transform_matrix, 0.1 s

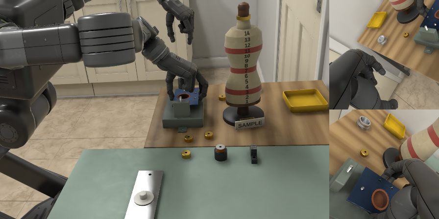R 481 -8 54, 2 -1 -100, 100 -2 2, 65, tips 15 6 125, 23 86 125, 6 87 125, -9 40 60, -21 40 54. L 456 243 139, 0 0 -100, -86 51 0, 34, tips 15 -13 124, 15 -80 126, 7 -44 74, -10 -40 66, -22 -39 59. Base. Camera 560 -923 518, -14 87 -48, 99 10 -10
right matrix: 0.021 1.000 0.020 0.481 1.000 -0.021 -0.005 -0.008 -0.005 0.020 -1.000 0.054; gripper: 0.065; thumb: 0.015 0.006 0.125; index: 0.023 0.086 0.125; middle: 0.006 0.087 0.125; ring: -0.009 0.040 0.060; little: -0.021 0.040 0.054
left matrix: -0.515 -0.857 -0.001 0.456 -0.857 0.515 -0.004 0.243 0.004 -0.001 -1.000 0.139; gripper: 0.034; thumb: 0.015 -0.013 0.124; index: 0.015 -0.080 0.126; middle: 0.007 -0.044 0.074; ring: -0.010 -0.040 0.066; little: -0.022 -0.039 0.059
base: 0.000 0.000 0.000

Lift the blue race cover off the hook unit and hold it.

right matrix: 0.021 1.000 0.021 0.480 1.000 -0.021 -0.005 -0.008 -0.005 0.021 -1.000 0.063; gripper: 0.050; thumb: 0.016 0.030 0.122; index: 0.023 0.074 0.124; middle: 0.006 0.074 0.123; ring: -0.010 0.040 0.058; little: -0.021 0.040 0.052
left matrix: -0.515 -0.857 -0.001 0.456 -0.857 0.515 -0.004 0.243 0.004 -0.002 -1.000 0.139; index: 0.015 -0.080 0.125; ring: -0.010 -0.040 0.065; little: -0.021 -0.039 0.059
